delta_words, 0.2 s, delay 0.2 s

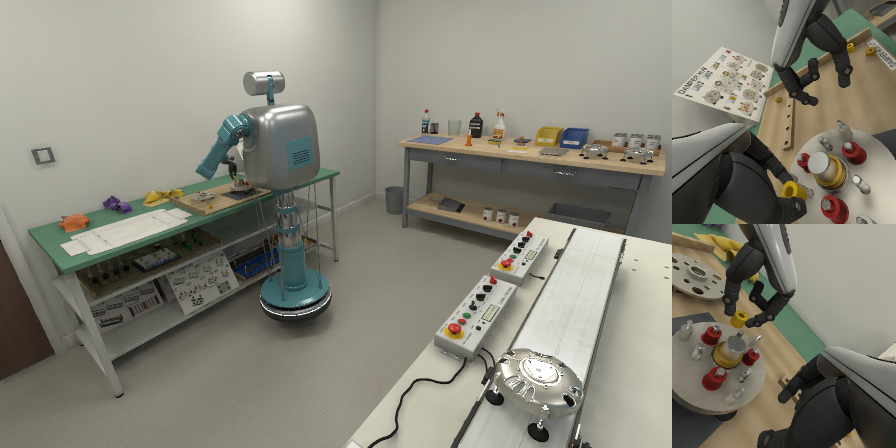R -564 617 2281, 0 100 0, -86 0 52, 22, tips 15 21 125, 15 72 125, 6 43 74. L -697 619 2222, 1 100 -1, -18 -1 -98, 8, tips 15 -30 125, 15 -63 125, 7 -44 67. Base. Camera 739, -2 41 91, 100 4 0

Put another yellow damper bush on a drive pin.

R right 81 down 13 away 55 tipaway 0 close 1t500501499i500499500m500499500 L right 4 down 2 away 12 cw 1 close 8t500495499i501505499m500500500
